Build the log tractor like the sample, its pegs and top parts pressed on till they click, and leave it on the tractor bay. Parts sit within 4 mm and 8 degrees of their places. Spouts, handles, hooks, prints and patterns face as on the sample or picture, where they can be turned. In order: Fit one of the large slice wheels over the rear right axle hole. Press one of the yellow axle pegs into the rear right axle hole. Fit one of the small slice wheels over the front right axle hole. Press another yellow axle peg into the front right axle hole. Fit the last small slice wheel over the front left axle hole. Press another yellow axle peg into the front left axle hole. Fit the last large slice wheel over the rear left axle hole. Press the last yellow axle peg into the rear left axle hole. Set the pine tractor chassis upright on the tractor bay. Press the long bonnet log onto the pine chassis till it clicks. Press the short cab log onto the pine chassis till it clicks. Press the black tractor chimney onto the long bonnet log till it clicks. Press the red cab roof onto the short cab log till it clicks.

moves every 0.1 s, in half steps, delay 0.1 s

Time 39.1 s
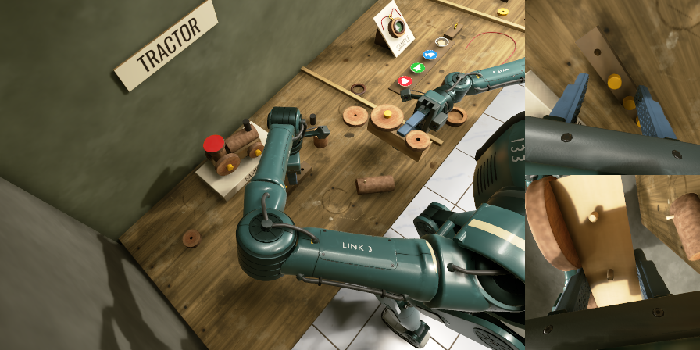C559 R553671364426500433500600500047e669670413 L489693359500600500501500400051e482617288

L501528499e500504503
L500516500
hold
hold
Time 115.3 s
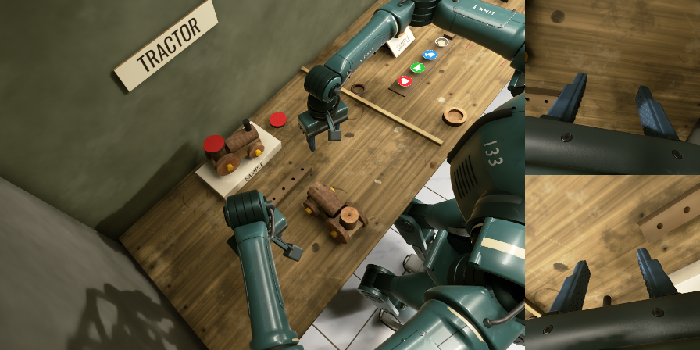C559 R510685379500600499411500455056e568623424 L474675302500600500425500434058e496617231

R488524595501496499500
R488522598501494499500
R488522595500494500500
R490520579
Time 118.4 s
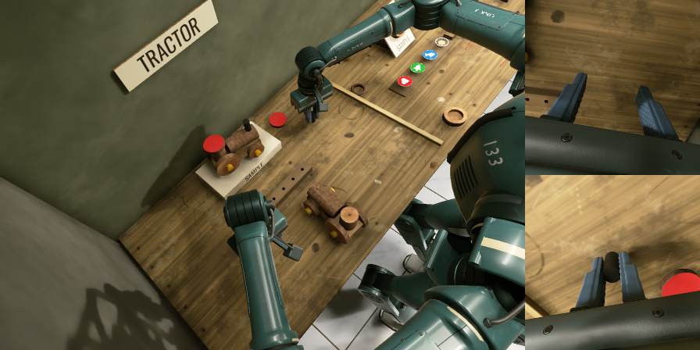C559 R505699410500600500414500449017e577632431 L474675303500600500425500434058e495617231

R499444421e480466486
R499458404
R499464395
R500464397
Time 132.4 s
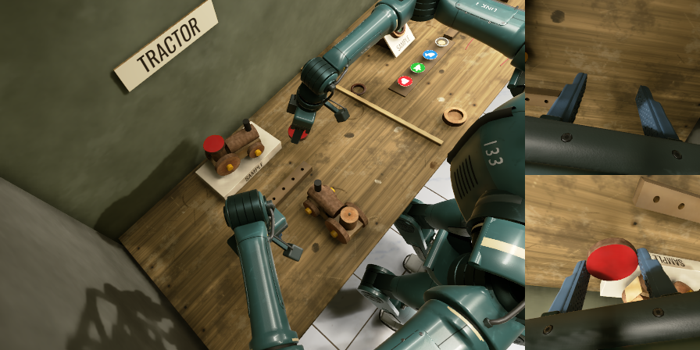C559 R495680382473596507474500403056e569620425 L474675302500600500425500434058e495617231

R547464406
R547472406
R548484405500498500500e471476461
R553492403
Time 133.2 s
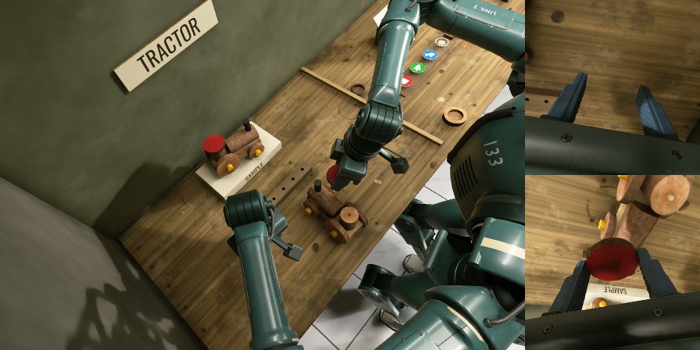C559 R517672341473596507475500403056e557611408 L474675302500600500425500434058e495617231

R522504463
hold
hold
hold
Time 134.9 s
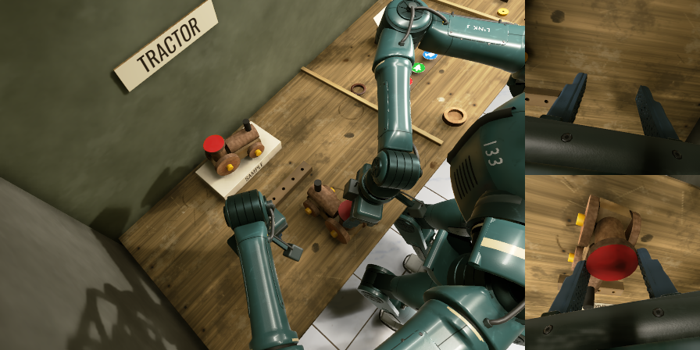C559 R521677323473596507475500403056e550614393 L474675302500600500425500434058e495617231

R494514503
R499514501
R503512500
R501508499
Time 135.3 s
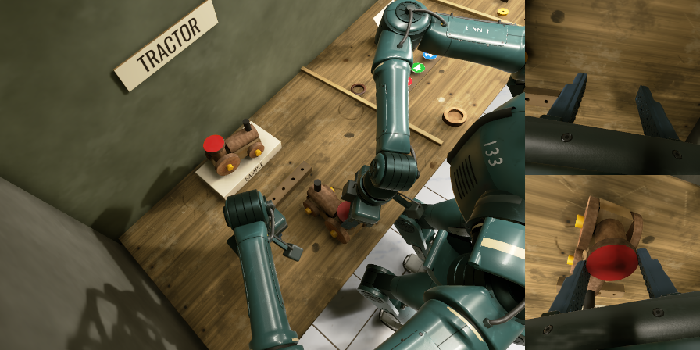C559 R521680323473596507475500403056e550615393 L474675302500600500425500434058e495617231

hold
R500504500
hold
hold
R500508500
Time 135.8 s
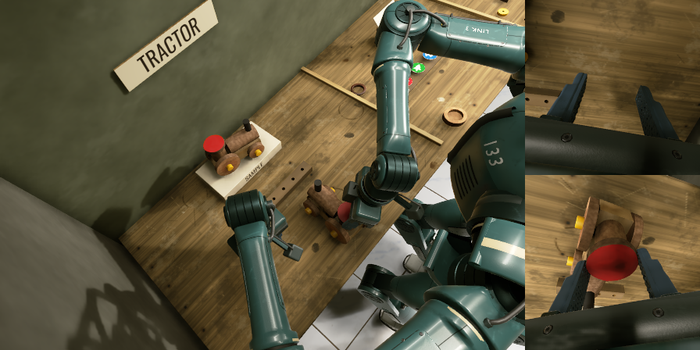C559 R521680323473596507475500403056e550615392 L474675303500600500425500434058e495617231

R500512500
R500516500
R501518501
hold
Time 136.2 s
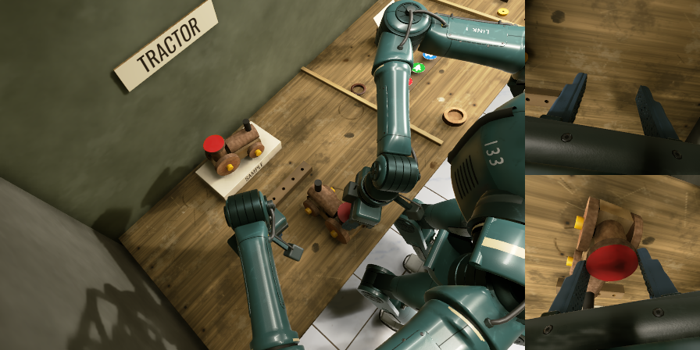C559 R521681323472596507475500403057e550615392 L474675302500600500425500434058e495617231

hold
R500506500
R500500500
R499494501
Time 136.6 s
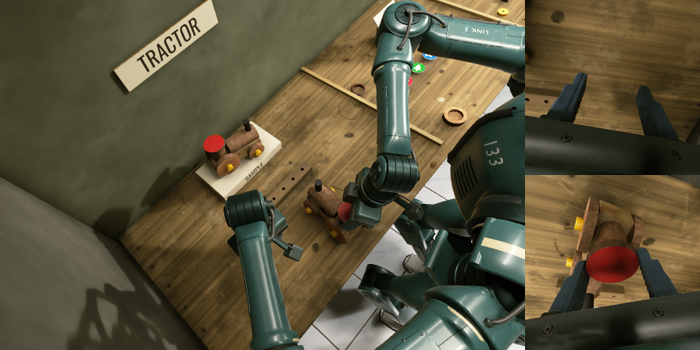C559 R521681323473596507475500403056e550615392 L474675302500600500425500434058e495617231

R499490501
R500492500
hold
hold
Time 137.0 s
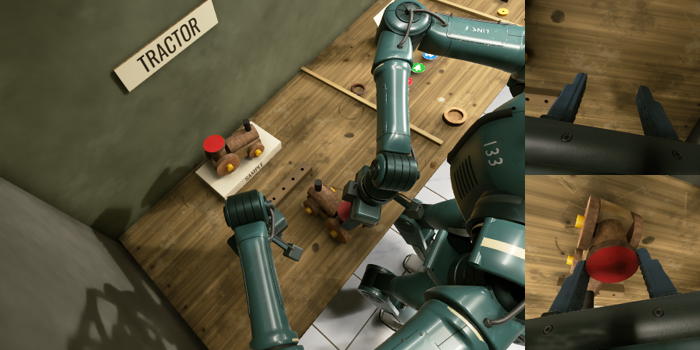C559 R521680323473596507475500403056e550615393 L474675302500600500425500434058e495617231

hold
R500506500
R500510500
R500508500
hold
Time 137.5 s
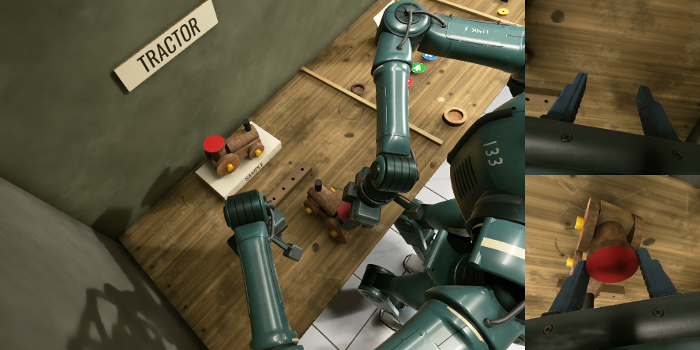C559 R521681323473596507475500403056e550615392 L474675303500600500425500434058e495617231

hold
R500500500500500500510
R500500500500500500509
R500498500
R500496500500500497500
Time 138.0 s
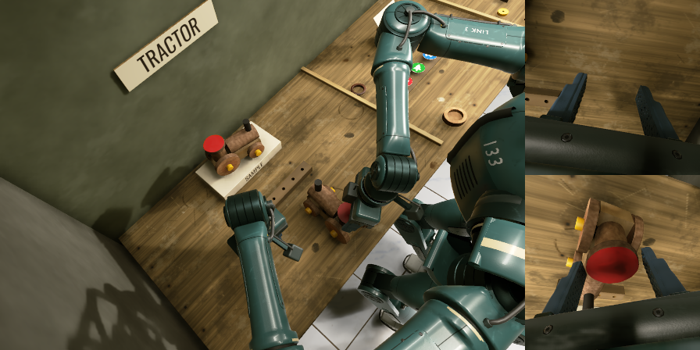C559 R521681323473596507475500403065e550615392 L474675302500600500425500434058e495617231

R500486500498500490500
R501476501496500482500
R503466500493500476500
R504462499491500472500
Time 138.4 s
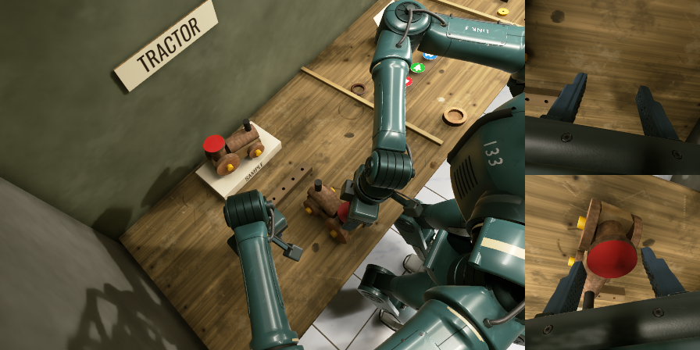C559 R521678323480598506475500403065e550615393 L474675302500600500425500434058e495617231

R500468500493500473500
R497480500494500480500
R497490500497498489500
hold
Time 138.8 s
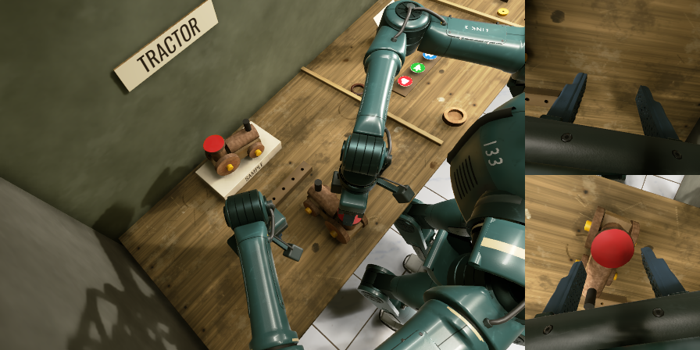C559 R521671323499600500475500403065e550616393 L474675302500600500425500434058e495617231

hold
R500502500
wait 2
R500500500500500500460
R500500500500500500460
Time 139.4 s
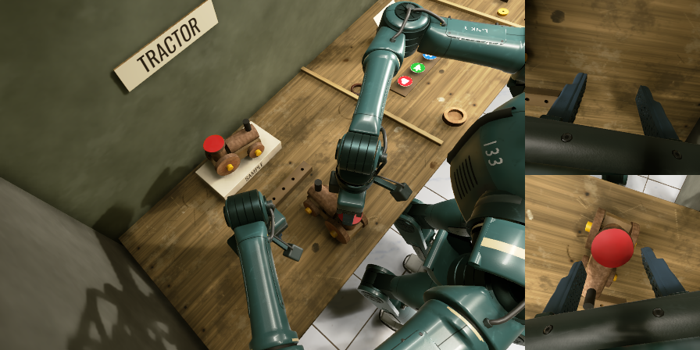C559 R521671323500600500475500403065e550616393 L474675302500600500425500434058e495617231

R500500500500502500460
R500500500500502500460
R500500500500500500460
R500500500500500500465
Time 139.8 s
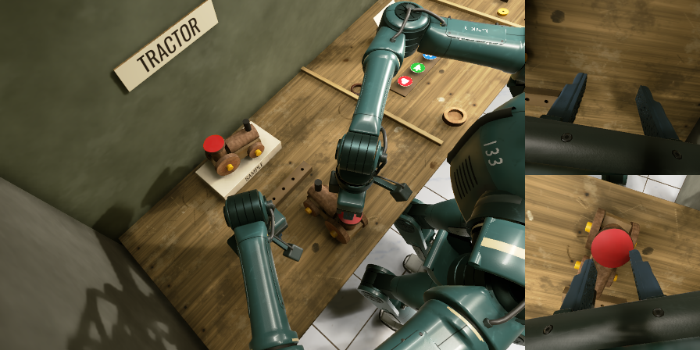C559 R521671323500600500475500403035e550616393 L474675302500600500425500434058e495617231

hold
hold
hold
hold
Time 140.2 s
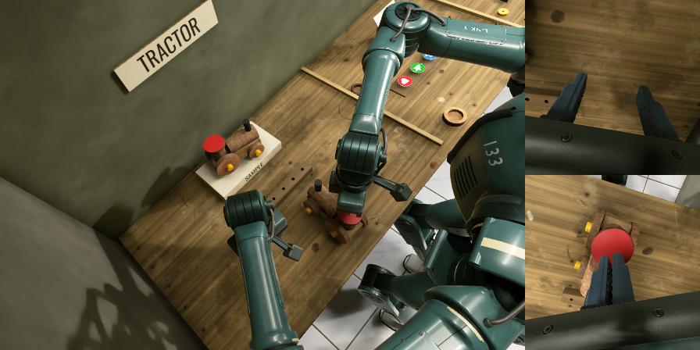C559 R521671323501600500475500403000e550616393 L474675302500600500425500434058e495617231

R499506501
R497518503
R499526504
R500528503
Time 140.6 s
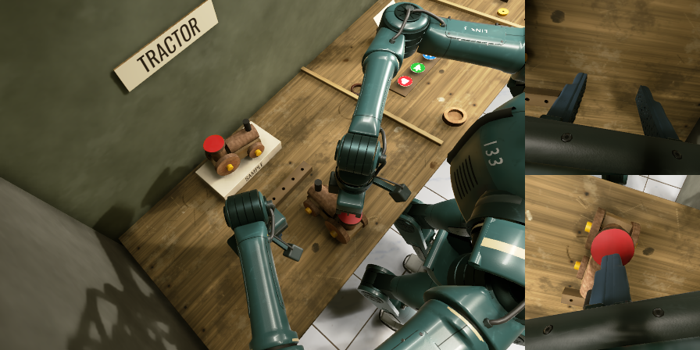C559 R521673323500600500475500403000e550617393 L474675302500600500425500434058e495617231

R500528500
R500530500
R500528500
R501534501
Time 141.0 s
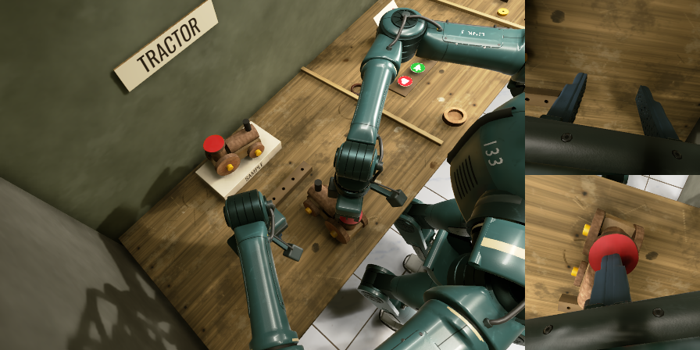C559 R520678324500600499475500403000e549620394 L474675302500600500425500434058e495617231

R501540501
R501542501
R501534501
R500524503
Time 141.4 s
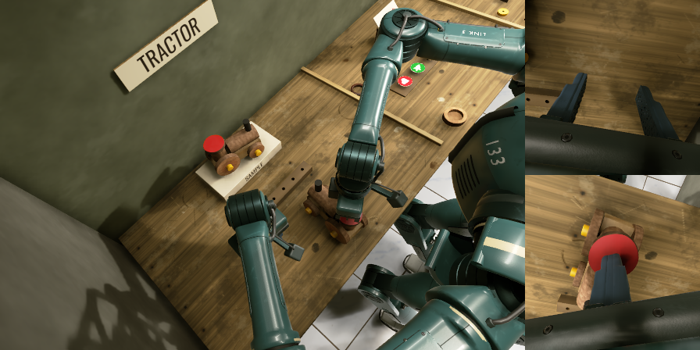C559 R520679323499600499474499403000e550620394 L475675303500600500425500434058e495617231

R500508503
R501490501
R501472501
R500456500
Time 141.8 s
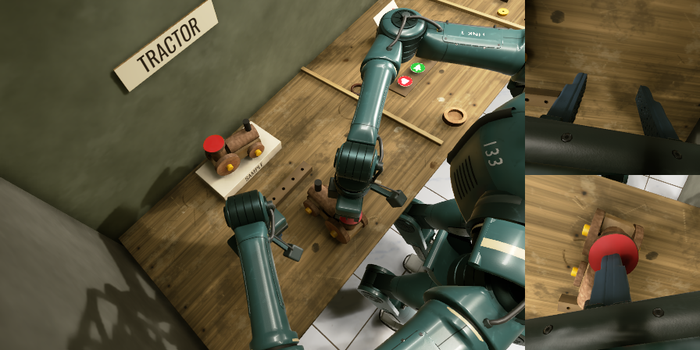C559 R520678324500600500475500403000e549620394 L474675302500600500425500434058e495617231

R500464500
R500482500
hold
hold
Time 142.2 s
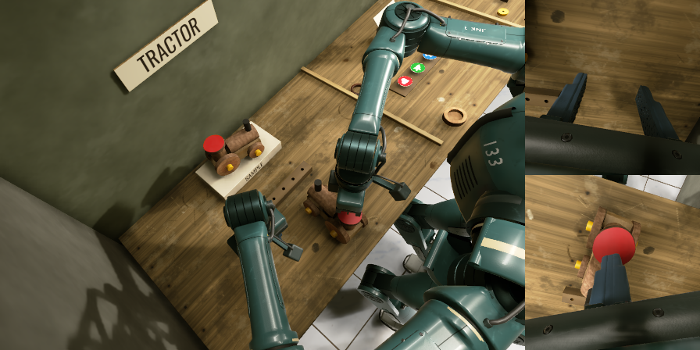C559 R521671324500600500475500403000e550616394 L474675302500600500425500434058e495617231

hold
R500502500500500500540
R500502500500500500540
R500500500500500500540
R500500500500500500540
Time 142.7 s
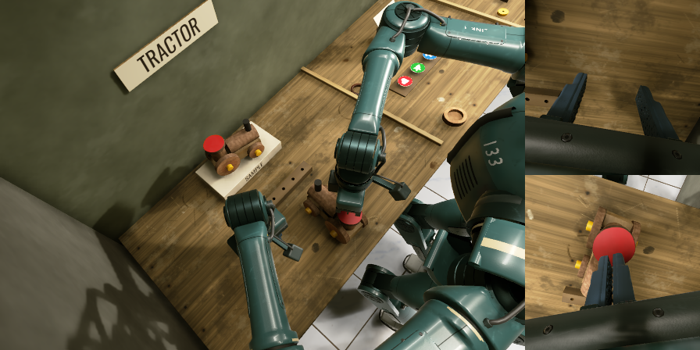C559 R521671324500600500475500403008e550616394 L474675303500600500425500434058e495617231

R500500500500500500540
R500500500500500500540
R500500500500500500535
hold
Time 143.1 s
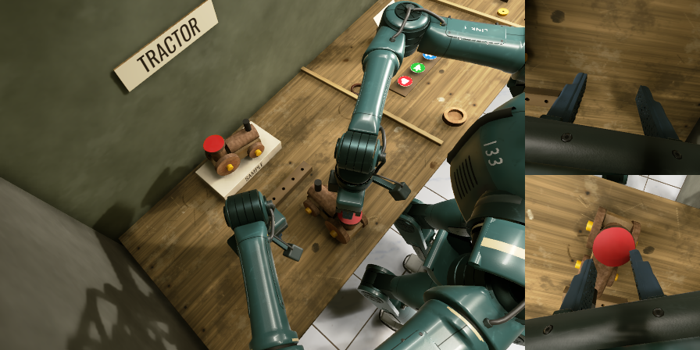C559 R521671324501600500475500403044e550616394 L474675302500600500425500434058e495617231

hold
hold
hold
hold
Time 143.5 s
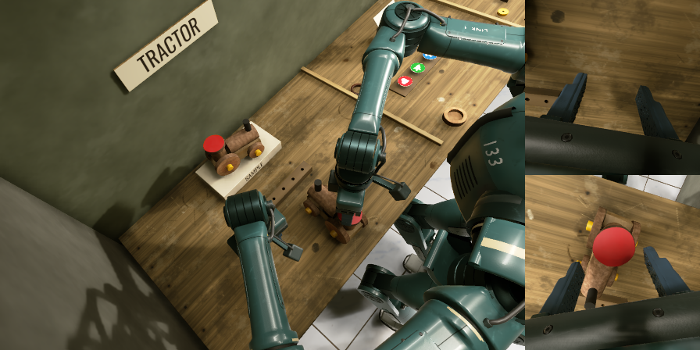C559 R521671324500600500475500403070e550616394 L474675302500600500425500434058e495617231

R501508499
R501520496501498501500
R501528496
R501532496
R501532499
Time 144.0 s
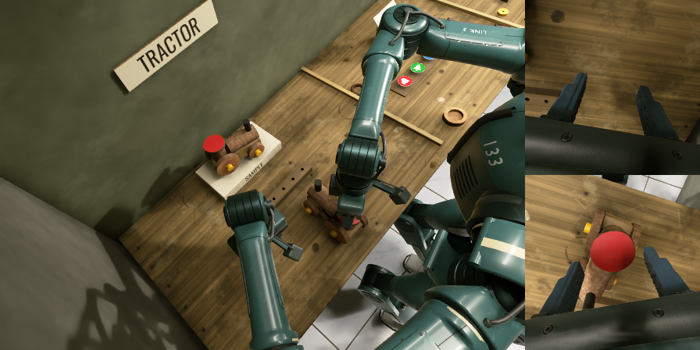C559 R521675323500600500475500403070e549618393 L474675302500600500425500434058e495617231

R501530499
R500520500
R500508500
R500502500
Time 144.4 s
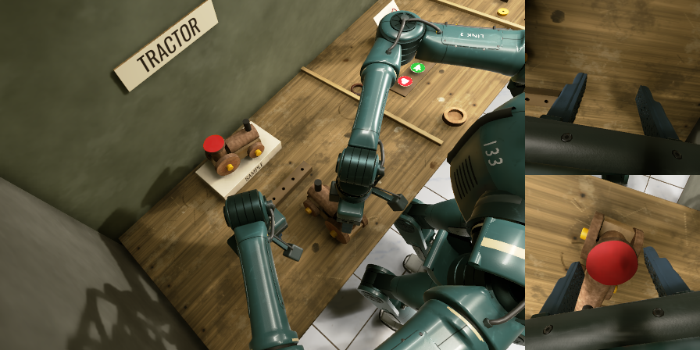C559 R521681323500600500475500403070e549621393 L474675302500600500425500434058e495617231

hold
hold
R500500500500500500460
R500500500500500500460
R500500500500500500460
